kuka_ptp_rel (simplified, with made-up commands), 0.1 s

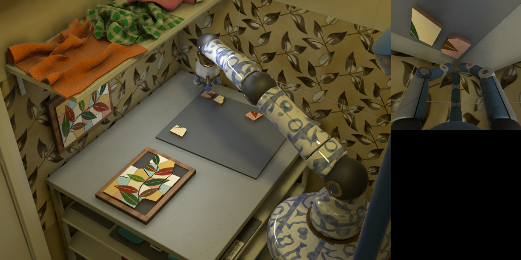R joints 12 66 -34 42 19 55 -32, 700 -356 53, 24 -37 -90, 97 9 22, 14, tips 0 -15 146, 13 8 146, -13 7 147. Torso joints 441. Base. Camera -162 1028 1206, 42 -63 -65, -84 -55 -1

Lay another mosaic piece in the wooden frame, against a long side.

PTP_REL {A1 0.23, A2 0.84, A3 -0.08, A4 -0.85, A5 -0.14, A6 -0.15, A7 0.27}
